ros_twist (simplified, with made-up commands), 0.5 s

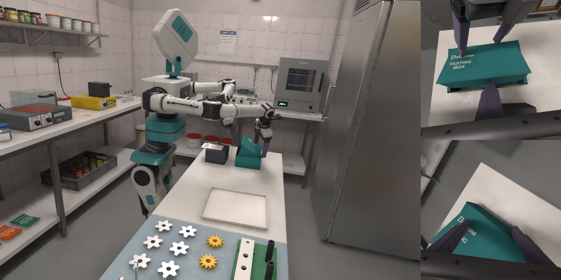R 593 -23 83, 0 40 -92, 41 -83 -37, 106. L 467 -37 96, 41 1 -91, 2 -100 0, 0. Base. Camera 534 -1377 566, -15 93 -33, 98 19 7

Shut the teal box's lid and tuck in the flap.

right_twist: {linear: {x: 0.000, y: 0.000, z: 0.000}, angular: {x: 0.00, y: 0.00, z: 0.00}}
right_gripper: {position: 0.105}
left_twist: {linear: {x: 0.005, y: 0.004, z: -0.001}, angular: {x: 0.01, y: 0.08, z: -0.02}}
left_gripper: {position: 0.000}
cmd_vel: {linear: {x: 0.000, y: 0.000}, angular: {z: 0.000}}
